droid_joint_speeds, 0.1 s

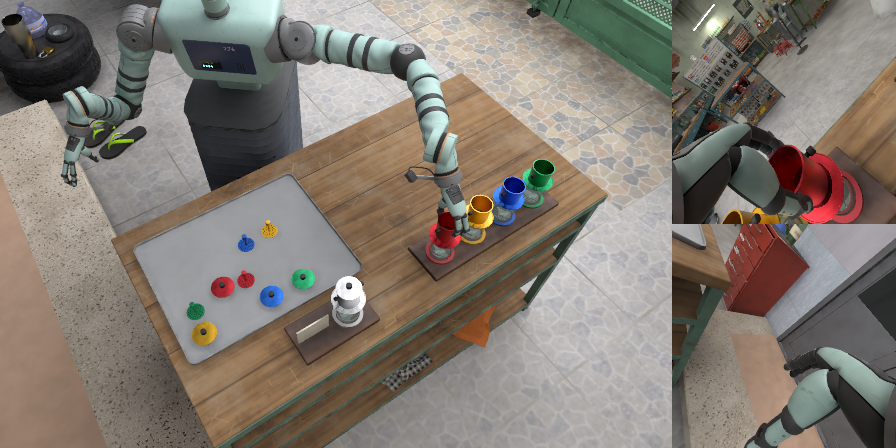R joints 14 22 21 137 64 -132 66, 425 -366 794, 0 0 -100, 94 -33 0, 81, tips 13 -10 103, 18 89 104, 3 90 105. L joints 62 96 -53 66 98 -63 50, 561 661 904, 0 0 -100, -78 -62 0, 48, tips 12 -6 105, 18 -67 105, 3 -67 105. Torso joints 148. Base. Camera 1320 473 1961, -57 -7 -82, -12 99 0

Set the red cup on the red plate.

[0.00, 0.00, 0.00, 0.00, 0.00, 0.00, 0.00, 0.00, 0.000, 0.000, 0.000, 0.000, 0.000, 0.000, 0.000, 0.000, 0.000, -0.08, -0.01, -0.01, 0.02, -0.04, 0.10, 0.01, 0.59, 0.000, 0.000, 0.000, 0.000, 0.000, 0.000, 0.000, 0.000, 0.000, 0.000, 0.000, 0.000, 0.00]
